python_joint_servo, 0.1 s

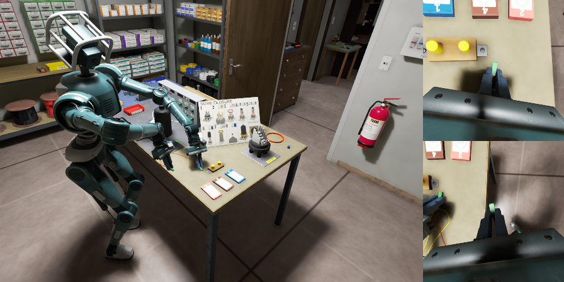R joints 103 45 -125 121 -115 70 117, 427 -222 99, 28 -18 -94, -56 -83 -1, 8. L joints 75 -5 -107 44 -78 39 -20, 580 -118 19, 21 -46 -86, -90 -43 1, 8. Torso joints 418. Base. Camera 564 -1179 884, 6 83 -55, 100 -5 3
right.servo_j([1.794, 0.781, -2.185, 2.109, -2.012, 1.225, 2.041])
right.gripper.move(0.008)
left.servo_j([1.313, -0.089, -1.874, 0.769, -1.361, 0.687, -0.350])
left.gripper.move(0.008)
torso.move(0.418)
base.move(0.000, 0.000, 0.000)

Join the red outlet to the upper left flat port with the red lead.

right.servo_j([1.838, 0.808, -2.169, 2.152, -1.982, 1.243, 1.987])
right.gripper.move(0.000)
left.servo_j([1.409, -0.023, -1.930, 0.954, -1.417, 0.676, -0.135])
left.gripper.move(0.000)
